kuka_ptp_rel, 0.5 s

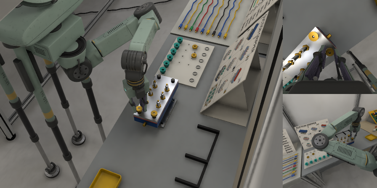R joints -63 105 63 128 61 100 144, 550 -33 967, 0 -1 -100, -58 -81 1, 24. Torso joints 605. Base. Camera 1073 -721 2029, -39 53 -75, 85 52 -8

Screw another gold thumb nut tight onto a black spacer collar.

PTP_REL {A1 0.84, A2 -2.08, A3 -0.88, A4 0.06, A5 0.80, A6 1.78, A7 8.56}
GRIP(9.4)
